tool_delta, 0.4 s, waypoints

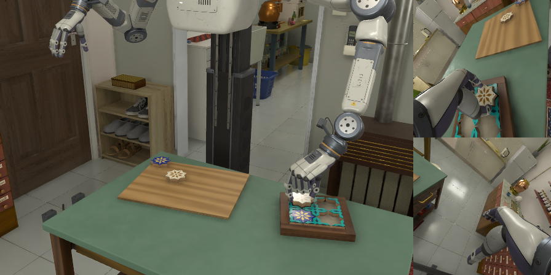R -468 303 1499, 0 100 0, -54 0 -84, 96, tips 15 -12 123, 21 106 124, 4 106 125, -13 107 122, -28 104 102. L 261 584 995, 0 100 0, 97 0 26, 30, tips 15 -16 124, 16 -77 125, 7 -45 63, -10 -43 56, -22 -42 51. Base. Camera 631, 0 39 92, 100 -1 0

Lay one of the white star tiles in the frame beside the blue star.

R500500500 L499499502500500500485t501487498i501513498m500500500r500501500l501501500
